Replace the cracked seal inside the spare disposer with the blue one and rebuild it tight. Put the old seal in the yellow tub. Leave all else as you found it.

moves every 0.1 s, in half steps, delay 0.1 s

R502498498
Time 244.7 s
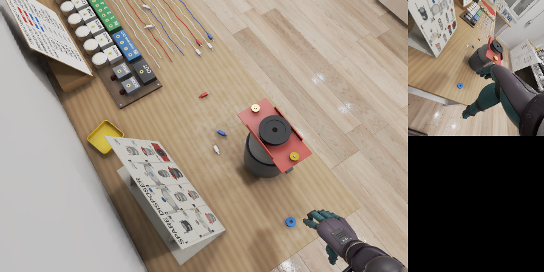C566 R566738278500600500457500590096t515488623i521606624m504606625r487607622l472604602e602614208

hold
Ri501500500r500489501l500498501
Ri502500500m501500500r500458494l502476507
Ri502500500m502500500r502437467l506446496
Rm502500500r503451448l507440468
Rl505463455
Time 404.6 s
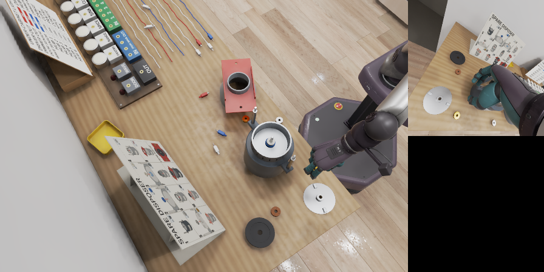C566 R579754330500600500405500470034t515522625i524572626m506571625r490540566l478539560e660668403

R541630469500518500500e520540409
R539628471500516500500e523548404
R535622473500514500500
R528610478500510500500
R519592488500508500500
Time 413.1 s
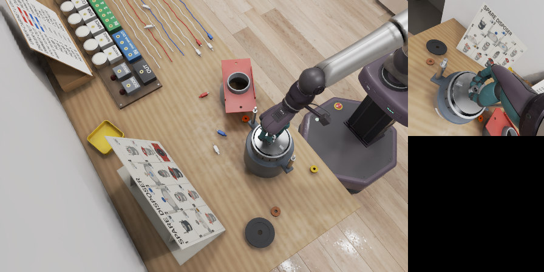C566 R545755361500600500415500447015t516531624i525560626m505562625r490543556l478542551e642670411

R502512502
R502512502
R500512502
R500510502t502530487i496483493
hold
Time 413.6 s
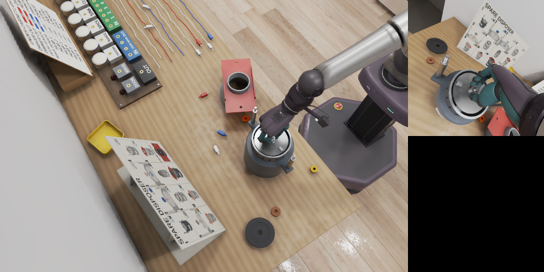C566 R545758361500600500415500447015t516531624i524560626m505562625r490543556l478542551e641671410

R502504502
R500502502
R500502502
hold
hold
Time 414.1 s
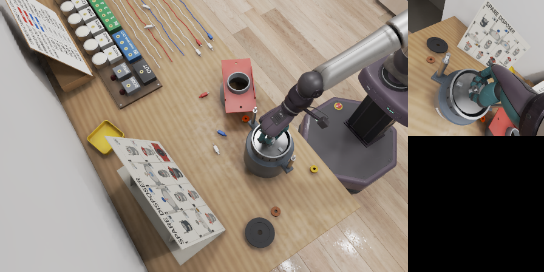C566 R545759361500600500415500447015t515531624i523560626m505562625r490543556l478542551e641671410

Rt502525491i498486495m500489495
Rt501510497i499495498m500496498
R502482502t500499500i500501500m500501500
R502462504500498500500t500497500i499503500m500503500
R502442504t500496500i500505500m500505500
R505434510t500486499i500517499m500515500r500499502l500500502
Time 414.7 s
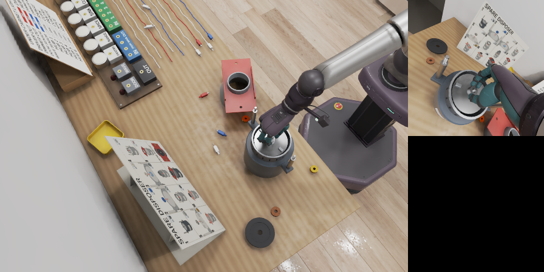C566 R545756361500600500415500447020t515528624i523562626m505565625r490543556l478542551e641671410

R512444525500496500500t500485499i500518499m501515500r500498506l501498505
R520458546500492500500t500490500r500499504l500499503
R528480573500488500500i500505500l501498505
R536496594500484500500r500498504
R543510610500480500500l501499504
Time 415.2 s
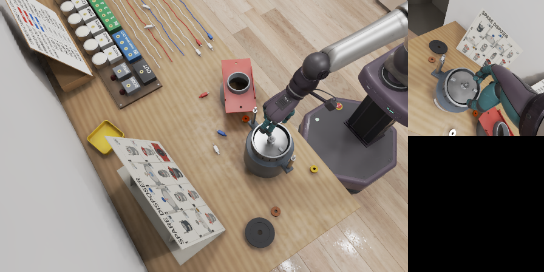C566 R548747369500600500418500443052t515513624i523581625m506580625r490541561l478540556e647668416

R548518619500476500500i500499500l500500502
R548528617500474500500r500500502
R543536606500474500500
R535550583500476500500
R525564560500478500500r500501501
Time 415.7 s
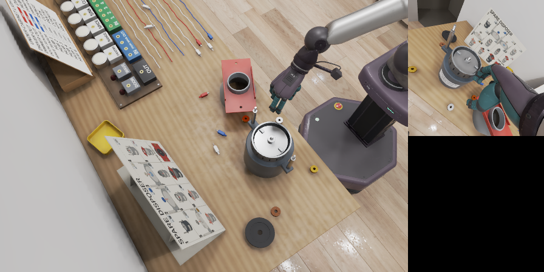C566 R557752392500600500429500430052t515513624i523580625m506580625r490540565l478539559e653665426

R517588538500478498500
R510606523500476498500
R505622514500476500500
R503626510500476500500e411532502
R503620506500478500500e411534504
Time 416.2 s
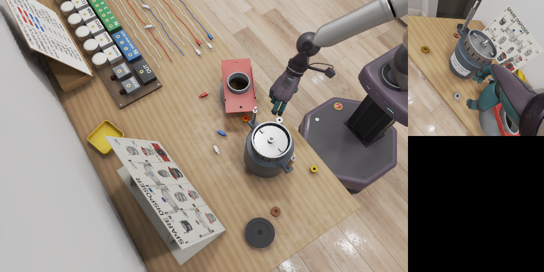C566 R559772398501600500441500419052t515513624i523580625m506580625r490540566l478539559e645667428

R504610504500482500500e419536507
R504590504500488502500e433532510
R504570502500492502500
R502542502
hold
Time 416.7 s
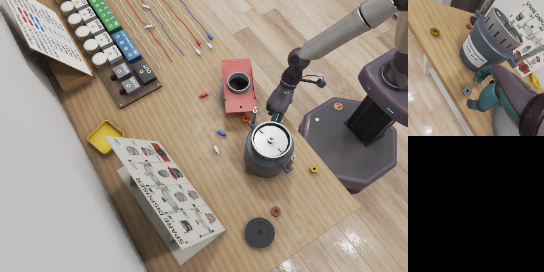C566 R560792399500600500450500413052t515513624i523580625m506580625r490540566l478539559e629674429

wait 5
R502498500
hold
hold
R506510499t500505500i500495500m500495500
R510520497
R510530497t500505500i500495500m500495500
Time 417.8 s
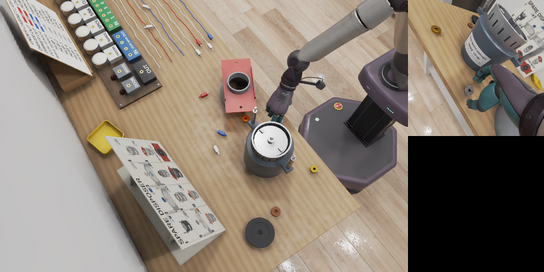C566 R560794399500600500451500413050t515514624i523579625m506579625r490540566l478539559e627675430

R506530499t500504500i500495500m500496500
Rt500504500i500495500m500496500
R502510500t500504500i500496500m500496500
R502502500t500504500i500495500m500496500
Rt500504500i500496500m500496500
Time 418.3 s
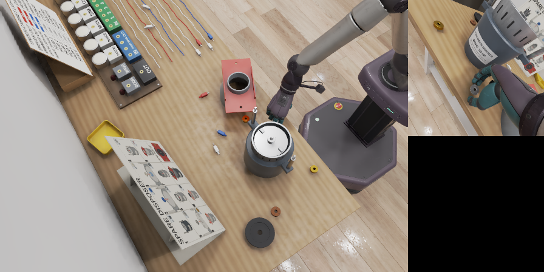C566 R561799398500600500451500413035t515521624i523571625m506572625r490540566l478539559e624677431

Rt500504500i500495500m500496500
Rt500505500i500495500m500496500
Rt500505500i500495500m500496500
Rt500501500i500495500m500496500
Rt500499500i500501500m500496500
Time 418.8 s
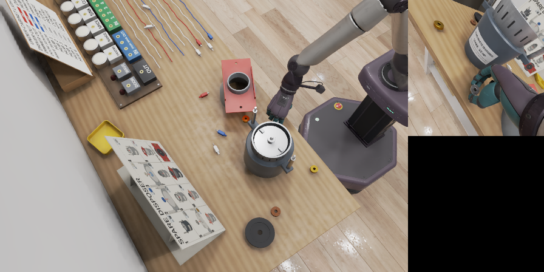C566 R561799398500600500451500413023t515527625i524564626m506565625r490540566l478539559e624677431

Rt500505499i500498499m500499500
Rt501513497i499495499m500498499r500500498l501500499
Rt502518495i499492498m500495498r500500497l501500497
Rt501513497i499493498m500495498r500500497
Rr500500497l501500497
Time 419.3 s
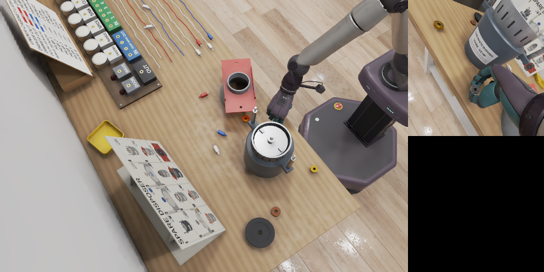C566 R561799398500600500451500413020t515528624i524563626m506564625r490540564l479539558e624677431

R502490500r500500497
R502478500r500500497l500500498
R502458500500502500500
R500440500m500495498r500500497l500500498
R500416498500506500500
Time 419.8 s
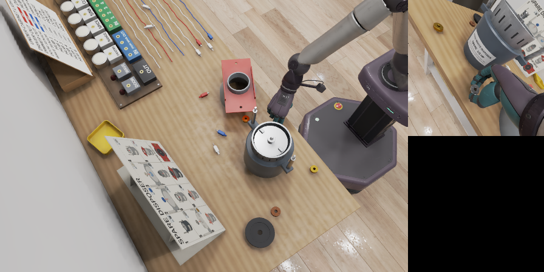C566 R561796398500600500450500413020t515528624i524563626m506564625r490540560l479539554e626675430

R498396496500508500500t502512497r500501498l500501498
R499378494500512500500
R499368492500514500500
R497364488500516500500r499501499l500501499
R494368481500516500500
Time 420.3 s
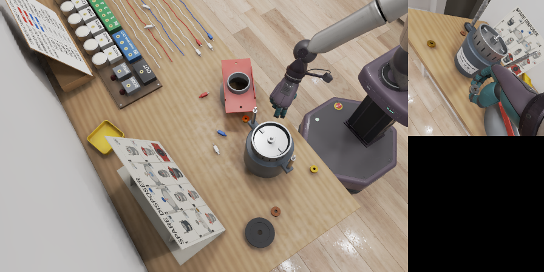C566 R560775397500600500445500416020t515528624i524563626m506564625r491541558l479540552e641668428

R487384467500516498500
R478402450500514498500r500501499l500501499
R468416427500514500500
R460426408500516500500
R455432394500516500500
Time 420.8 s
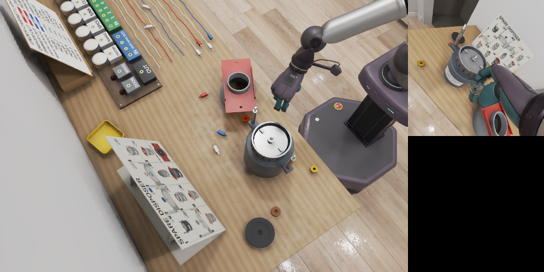C566 R557752389501600500437500423020t515528624i524563626m506564625r490542556l478542551e651665426

R454438390500516500500
R457448396500514502500
R464462408500510502500
R472484429498508502500
R480504450
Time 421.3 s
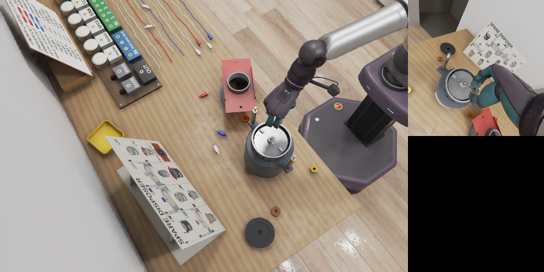C566 R547740366500600501429501430020t515528624i524563626m506564625r490542556l478542551e644668417

R488518473
R495522488500502500500
hold
hold
R502502502
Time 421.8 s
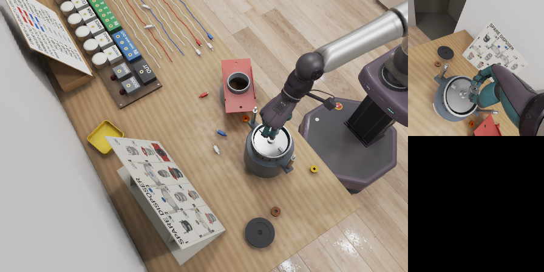C566 R545743361500600500427501431020t515528624i524563626m506564625r490542556l478542551e642669415

hold
hold
hold
R502500502
R502506504
R502510504
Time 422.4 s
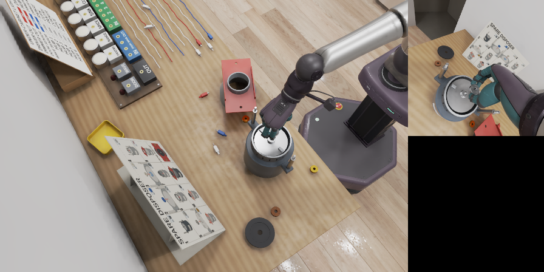C566 R545744361500600500427501431020t515528624i524563626m506564625r490542556l478542551e642670415

R500512504
R500514504
R502514504
R502514502
R502512502
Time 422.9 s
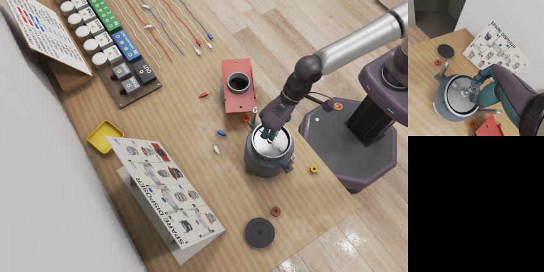C566 R545747362501600500427501431020t515528624i524563626m506564625r490542556l478542551e641670415

R502512502
R502514502
R502514502
R502514502
R502512502
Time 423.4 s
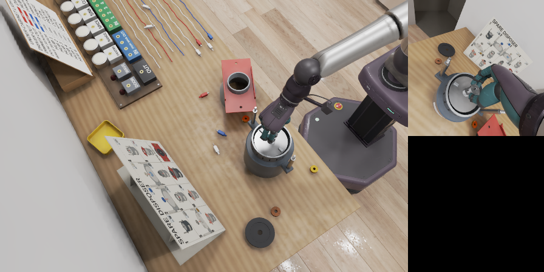C566 R545750362501600500427501431020t515528624i524563626m506564625r490542556l478542551e640670415

R500510502
R500508502
R500506502
R502506502
R502506502
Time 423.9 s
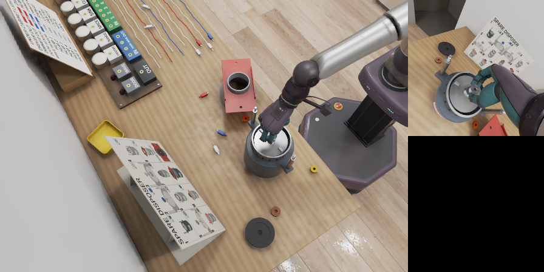C566 R545752362500600500427500431020t515528624i524563626m506564625r490542556l478542551e639670415

R502506502
R502506502
R502506502
hold
R502504502t503512497i499492498r500501500
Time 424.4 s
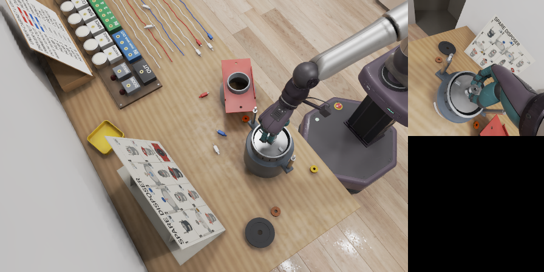C566 R545753361500600500427500431020t515528624i524563626m506564625r490542556l478542551e639671414

Rt503513497
R502500502
Ri498492497m500494497
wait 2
Rt502514496i499491498
Rt501509498i499495499m500496499
R502498502t500501500i500499500m500499500
R502496502t500498500i500502500m500502500
Rt500496500i500504500m500504500
R504494504t500493500i500508500m500507500r500499501l500499501
R513494509m500507500r500500503l501497503
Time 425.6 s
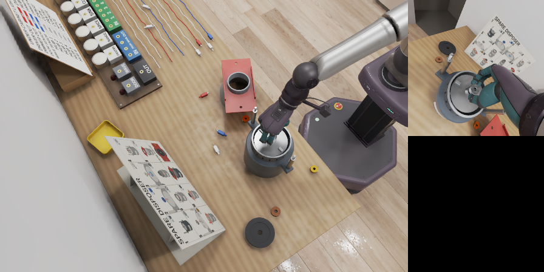C566 R545754362501600500427501431025t515526625i524566626m507566625r490543556l478542550e639671414

R514494521t500497500m500504500r500499504l500499504
R504494541r500497504l501498504
R493496554r500498505l501499505
R499498560i499497499r500499505
R512500551i498491499m500498500l500500503
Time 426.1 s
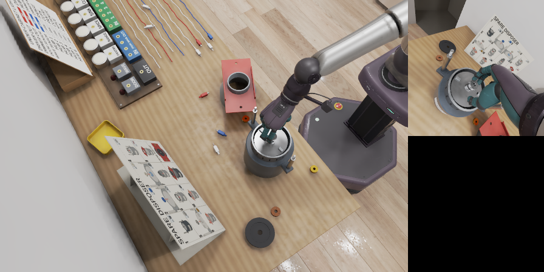C566 R546753366500600500427500431041t515521625i526580626m507574625r490540562l479539556e641669417

R533500531i497486498r500500502
R548500500i499483498l500500501
R555498469i500487498r500500501
R549500448i501494499
R531500443i501502501
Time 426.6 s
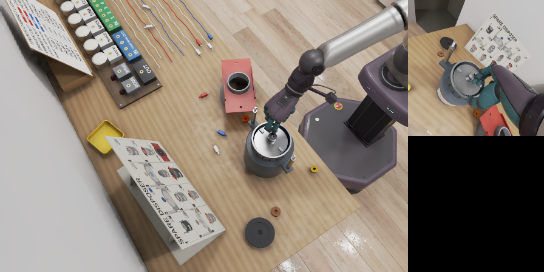C566 R551753370500600500427500432034t515521625i523567624m507572625r490540566l479539559e646667420

R515502439i501506501m501505501
R492504451m501508502
R472504475m501510503
R457502504m500509503
R451498530e470510493
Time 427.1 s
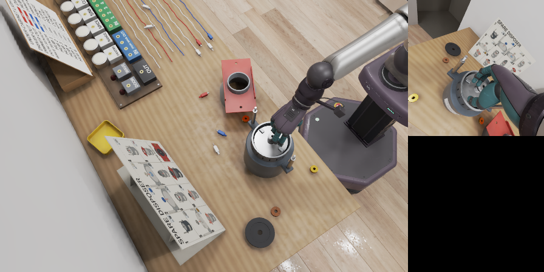C566 R553753360500600500427501431036t515521625i524572625m507572625r490540566l479539559e645668416

R455498552
R468498565
R488498565m499496499
R509500557i498493500m499496499
R531500533i497486500m500496499
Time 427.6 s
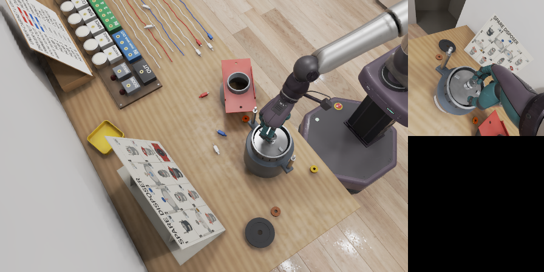C566 R546753368500600500427500431044t515521625i526583626m506577626r490540566l479539559e641669417

R550500502i498483499
R555500471i500486498
R551500448
R531500441i501502500
R515502439i501506501
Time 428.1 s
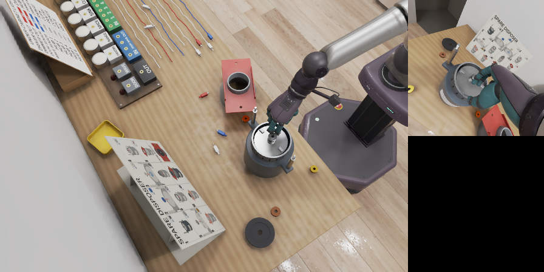C566 R553753369500600500427500432032t515521625i523566624m505569624r490540566l479539559e647667419

R492504453m501507502
R472504475m501509503
R457502506m501508502
R453498532m500501500
R457498554
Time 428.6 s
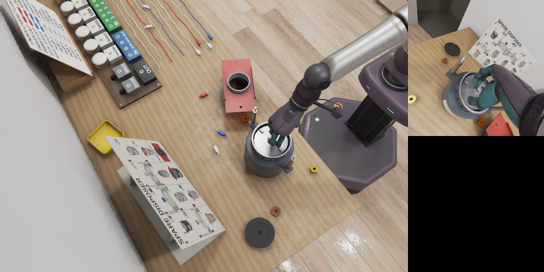C566 R552753360501600500427501431037t515521625i524572625m507575626r490540566l479539559e644669415

R468498563m499495499
R488498563m499493499
R509500555i498492499m499494499
R533500533500500500500i497486499m500499500
R550500502i499483499
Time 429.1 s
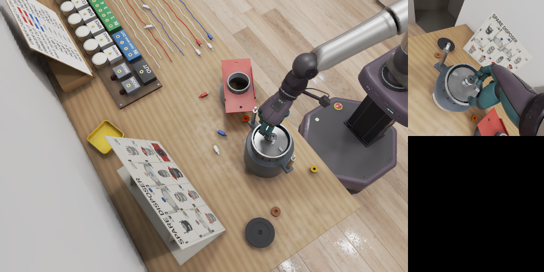C566 R545753370500600500427500432042t515521625i524584626m506572625r490540566l479539559e641669418

R557498469i500487498m500501500
R549500448
R531500443i500503500
R515500439i501506501m501504501
R494502451m501508502
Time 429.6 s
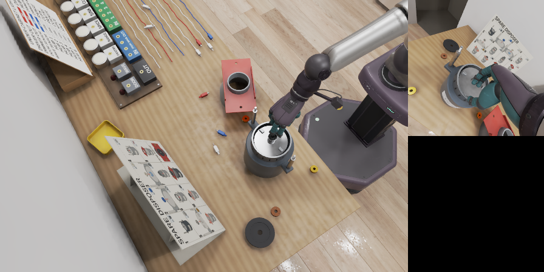C566 R554753366500600500427500432030t515521625i523567624m505566623r490540566l479539559e647667419

R474504476m501509503
R457502506m501508502
R453498532m500502501
R455498554
R466498565m498497500
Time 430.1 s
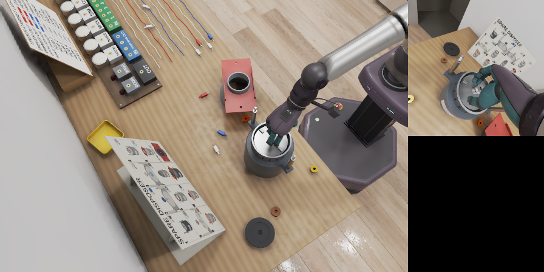C566 R550753361501600500428501431038t515521625i524572625m508577626r490540566l479539559e642669416

R488500565m499494499
R509500555m499495499
R533500533i497486499m500498499
R550500502i498483499
R557500471i500485499
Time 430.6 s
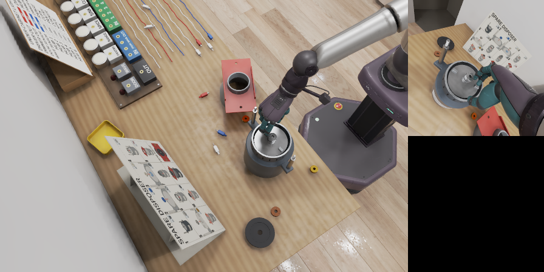C566 R546753372500600500427500432040t515521625i523580626m506572626r490540566l479539559e642668420

R551500448i501493499
R531500441i501502500
R515500439i501506500m501504501
R492502453i501506501m501507503
R472502477m501508503
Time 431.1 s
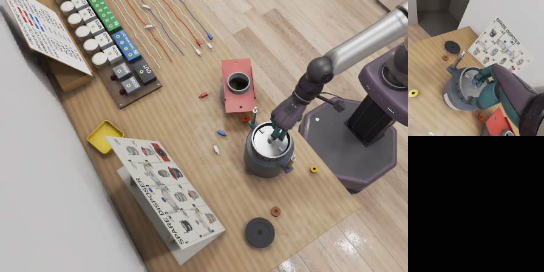C566 R555753364500600500427500432032t515521625i524569625m506567623r490540566l479539559e647667418

R457500506
R454498522m500501500
R456498516
R465498507m499497499
R480498500m499496499
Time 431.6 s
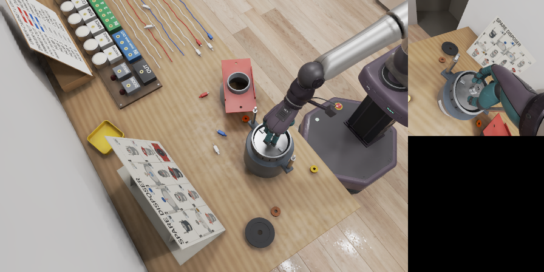C566 R548753362501600500428500431038t515521625i524572625m507576626r490540566l479539559e641670416

R492498497
hold
hold
R525502490
R546504480
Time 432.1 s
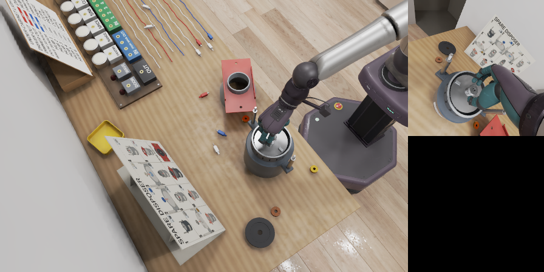C566 R545753361500600500427500431036t515521625i524572625m506573626r490540566l479539559e638670415

R551502488
R534500507
R500500526
R471500538
R457500550
